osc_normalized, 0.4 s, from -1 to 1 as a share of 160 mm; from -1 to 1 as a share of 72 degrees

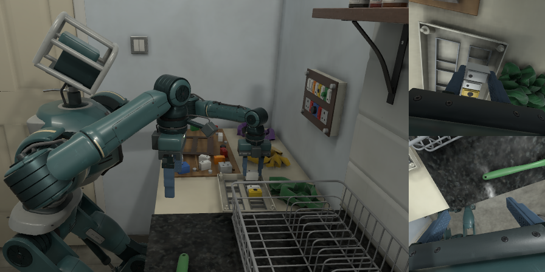R 382 -298 249, 0 0 -100, 0 -100 0, 110. L 604 110 69, 0 0 -100, 99 10 0, 43. Base. Camera 488 -971 617, -5 93 -36, 100 6 2

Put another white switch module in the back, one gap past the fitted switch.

[0.000, 0.000, 0.000, 0.000, 0.000, 0.000, -1.00, 0.001, 0.005, -0.188, 0.000, 0.000, 0.000, 0.40, 0.000, 0.000, 0.000]
